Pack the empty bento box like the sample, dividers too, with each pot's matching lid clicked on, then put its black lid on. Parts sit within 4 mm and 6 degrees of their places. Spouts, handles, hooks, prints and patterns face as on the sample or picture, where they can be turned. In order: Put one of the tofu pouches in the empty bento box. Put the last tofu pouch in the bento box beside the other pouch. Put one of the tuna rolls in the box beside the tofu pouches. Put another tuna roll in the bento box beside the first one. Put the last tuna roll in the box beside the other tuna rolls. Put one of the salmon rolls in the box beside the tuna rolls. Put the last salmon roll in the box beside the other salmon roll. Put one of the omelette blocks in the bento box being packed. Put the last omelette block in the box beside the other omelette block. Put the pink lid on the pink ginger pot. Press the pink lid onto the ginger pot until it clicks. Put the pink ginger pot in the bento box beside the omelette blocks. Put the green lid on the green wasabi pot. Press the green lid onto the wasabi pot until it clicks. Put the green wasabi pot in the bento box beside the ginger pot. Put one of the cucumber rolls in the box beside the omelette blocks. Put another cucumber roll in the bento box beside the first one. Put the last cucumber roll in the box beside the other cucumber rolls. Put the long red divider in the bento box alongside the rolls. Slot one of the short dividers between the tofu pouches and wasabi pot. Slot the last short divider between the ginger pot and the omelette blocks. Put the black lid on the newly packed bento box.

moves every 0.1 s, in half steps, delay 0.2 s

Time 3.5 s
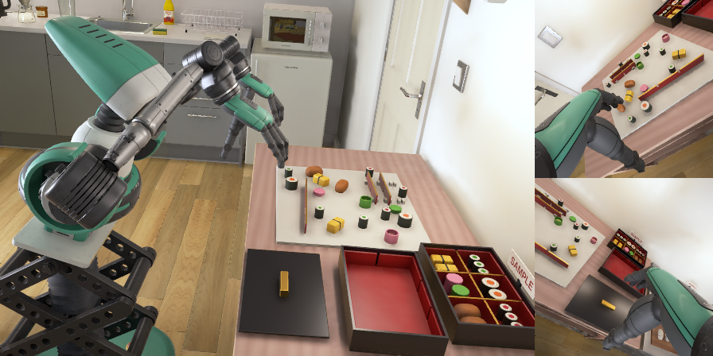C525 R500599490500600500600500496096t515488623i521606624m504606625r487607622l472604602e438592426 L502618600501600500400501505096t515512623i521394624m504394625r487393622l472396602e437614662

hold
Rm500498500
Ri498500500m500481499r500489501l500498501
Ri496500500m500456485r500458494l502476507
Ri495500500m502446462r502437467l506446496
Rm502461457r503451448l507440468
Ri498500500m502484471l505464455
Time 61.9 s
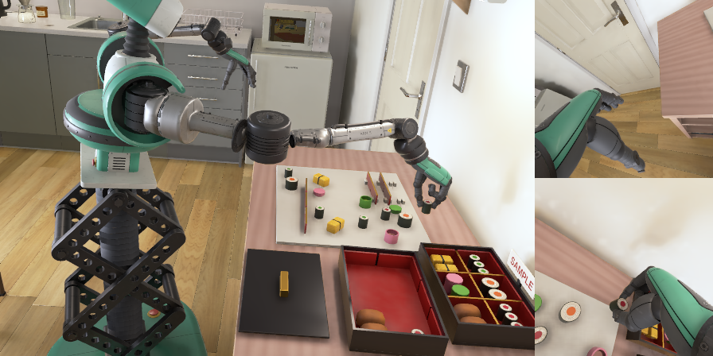C525 R613638533501600500600499490009t516530625i515563626m507544568r490541561l478540555e508594507 L482618691501600501413501451096t515512623i521394624m504394625r487393622l472396602e378585702

R471494403500516500500t499506498
R467512396501516502500e465502433
R467514396501516502500e463498438
R467514396500516500500
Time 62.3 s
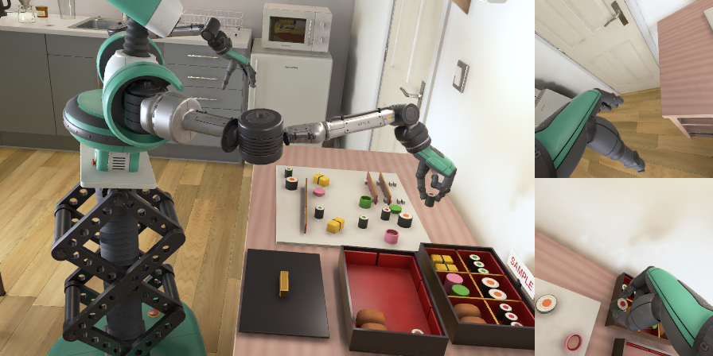C525 R609630518502600500598499481009t516530625i515563626m507544568r490541561l478540555e503591495 L482618691501600501413501451096t515512623i521394624m504394625r487393622l472396602e378585702

R467514396500516500500
R467514396500516500500
R468512398501518502500
R468514398501518502500
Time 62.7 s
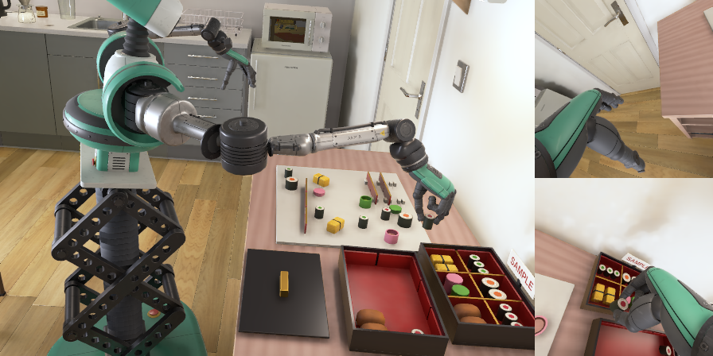C525 R602633496501600501595499470009t515530624i515563626m507544568r490541561l478540555e495592483 L482618691501600501413501451096t515512623i521394624m504394625r487393622l472396602e378585702

R468512398500516500500
R467512396498516501500
R467512396498516501500
R468514398500518500500
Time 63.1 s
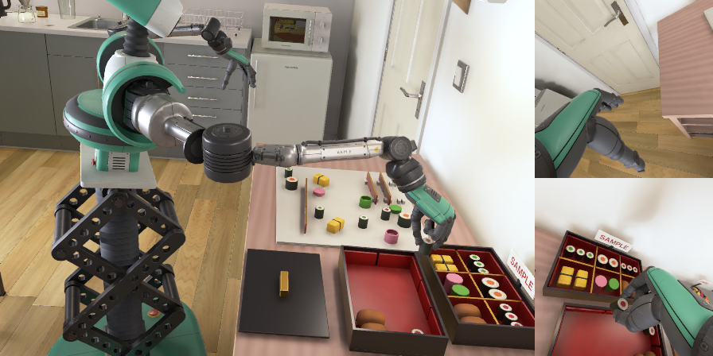C525 R596636475501600501591500458009t515530624i515563626m507544568r490541561l478540555e488592475 L482618691501600501413501451096t515512623i521394624m504394625r487393622l472396602e378585702

R467516399500518500500
R471524408499516498500
R476532423499512498500
R486534451500508500500
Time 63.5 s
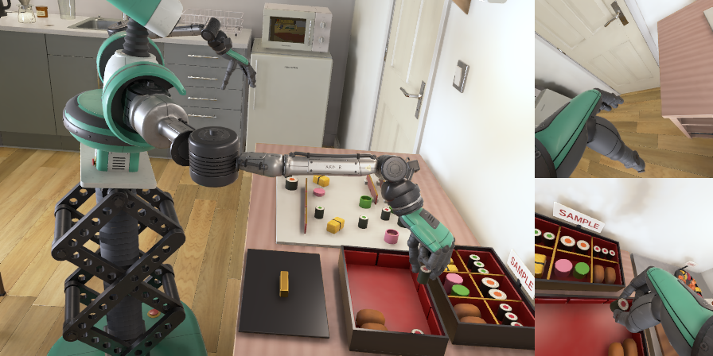C525 R589639453501600501585500447008t515530624i515563626m507544568r490541561l478540555e482593470 L482618691501600501413501451096t515512623i521394624m504394625r487393622l472396602e378585702

R494530478
R498518496
R500506500
hold
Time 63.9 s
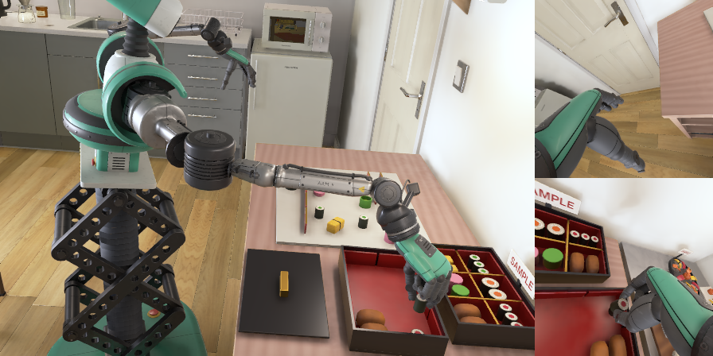C525 R586646441501600501582500442008t515530624i515563626m507544568r490541561l478540555e481594469 L482618691501600501413501451096t515512623i521394624m504394625r487393622l472396602e378585702

hold
R499518503499500498500
R499538503498500496500
R498556501
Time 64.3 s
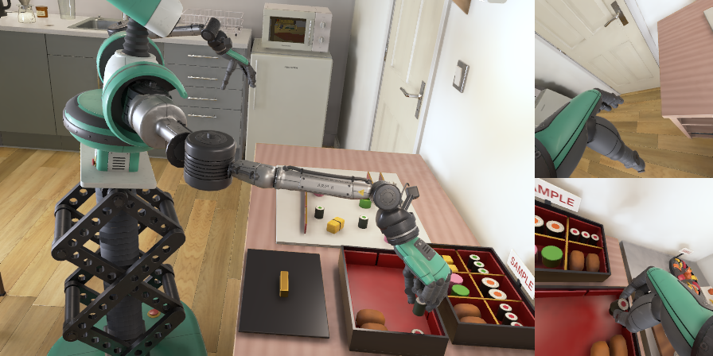C525 R586647441501600501582499442008t515530624i515563626m507544568r490541561l478540555e481594469 L482618691501600501413501451096t515512623i521394624m504394625r487393622l472396602e378585702

R500560500t502506499
R500548500
R500530500
R498512501
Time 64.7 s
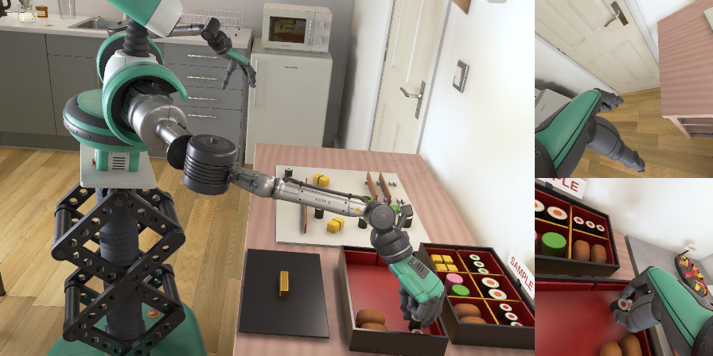C525 R586658442502600500582498442008t516530624i515563626m507544568r490541561l478540555e481597469 L482618691501600501413501451096t515512623i521394624m504394625r487393622l472396602e378585702

hold
R500500500
Rt499506499
R500500500
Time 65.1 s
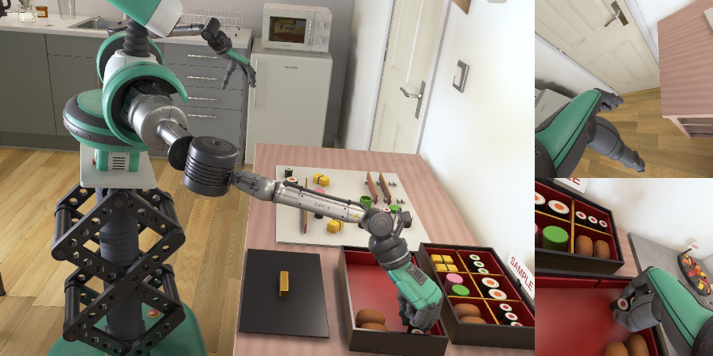C525 R586661442503600500582498442008t516530625i515563626m507544568r490541561l478540555e481598470 L482618691501600501413501451096t515512623i521394624m504394625r487393622l472396602e378585702

Rt499504499i500496499
Rt500501500i500498500
Rt501499500i500501500
Rt501499500i500501500
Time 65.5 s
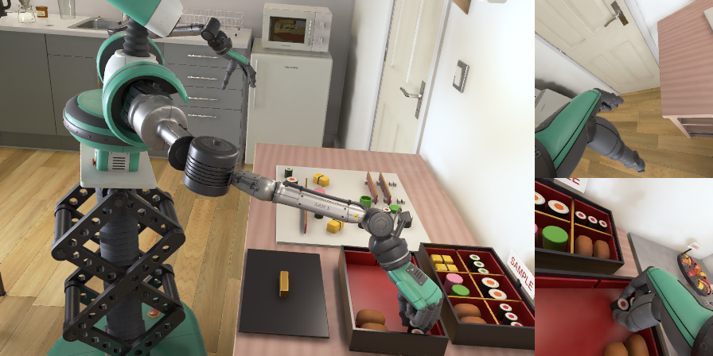C525 R586661442503600500582498442009t515530625i515563626m507544568r490541561l478540555e481598470 L482618691501600501413501451096t515512623i521394624m504394625r487393622l472396602e378585702

Rt501498500i500502500
Rt500498500i500502500
Rt500495499i500506499m500500501r500500501l500500501
Rt499496499i500504499m500500502r500500502l500500502
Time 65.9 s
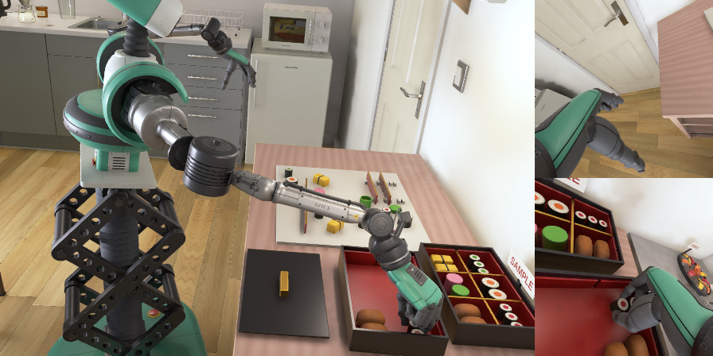C525 R586661442503600500582498442012t516528625i515565626m507544568r490541561l478540555e481598470 L482618691501600501413501451096t515512623i521394624m504394625r487393622l472396602e378585702

Rt499498500
Rm500500502r500500502l500500502
R500496500m499500502r500500502
R500482500m499500502r500500502
R501468506m500500502r500500502l501500501
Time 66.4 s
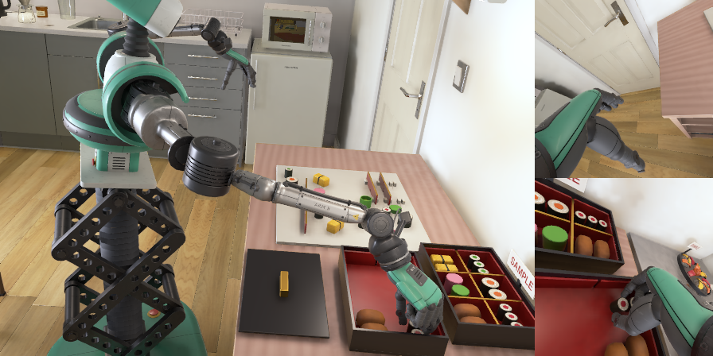C525 R586661442503600500582498442018t515524625i515569625m507544570r490541563l478540557e481598470 L482618691501600501413501451096t515512623i521394624m504394625r487393622l472396602e378585702

R503460534500494500500m500500502
R504464566500488500500m500500502r500499501
R508476593500484500500l500499501e495488494
R510486608500482500500m500500501e499486498
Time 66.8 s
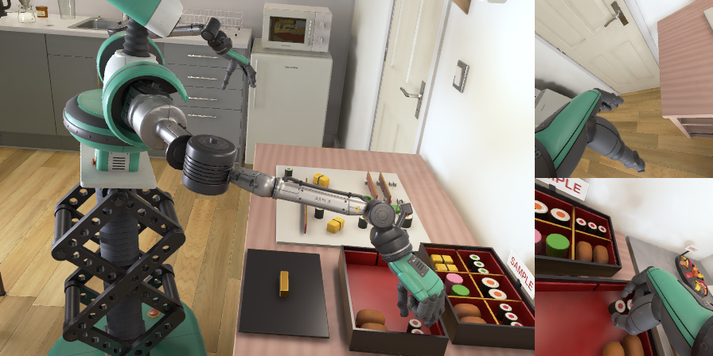C525 R586656445503600500582498443018t515524625i515570625m506544573r490541565l478540559e480596469 L482618691501600501413501451096t515512623i521394624m504394625r487393622l472396602e378585702

R511492614501480502500e509494505
R511492614501480502500
R510494612501480502500
R510492612500480500500
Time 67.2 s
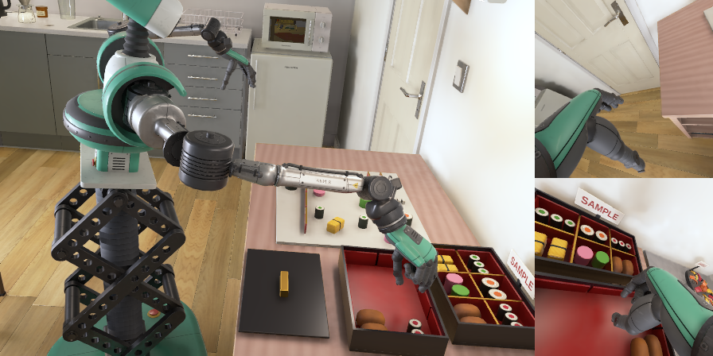C525 R588652466503600500589498454018t515524625i515570625m506543574r490540566l478539559e480594468 L482618691501600501413501451096t515512623i521394624m504394625r487393622l472396602e378585702

R508494613500480500500
R511492614501480502500
R511492614501480502500
R511492614500480500500
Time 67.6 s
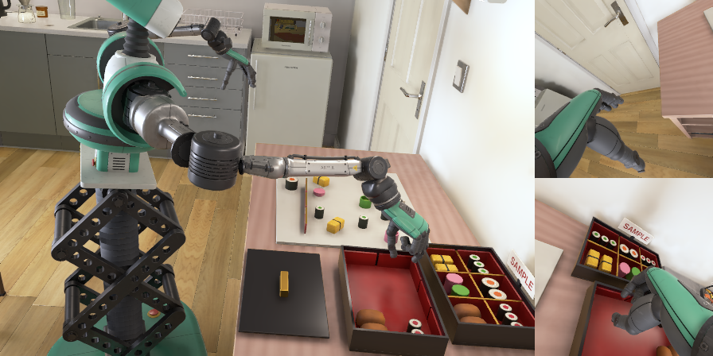C525 R589651490502600500595498468018t515524625i515570625m506543574r490540566l478539559e484595471 L482618691501600501413501451096t515512623i521394624m504394625r487393622l472396602e378585702

R510494612500480500500
R510492612502480499500e537500538
R510492612503480501500e537498542
R510492612501480502500e540500550
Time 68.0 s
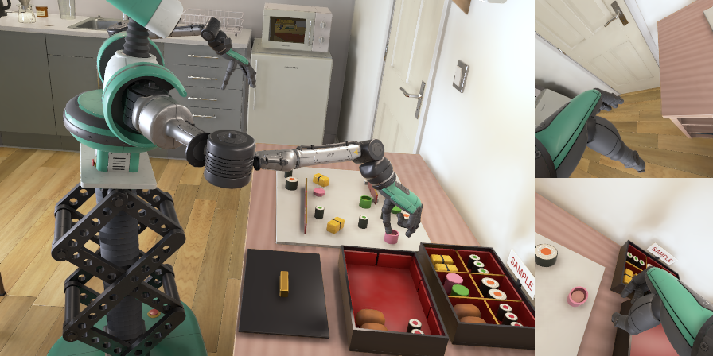C525 R591649514502600500598498482018t515524625i515570625m506543574r490540566l478539559e491596478 L482618691501600501413501451096t515512623i521394624m504394625r487393622l472396602e378585702

R511494614500480500500e540504554
R510494612500480500500e537504556
R508502604500482500500e532506556
R508514589500484500500e529508553
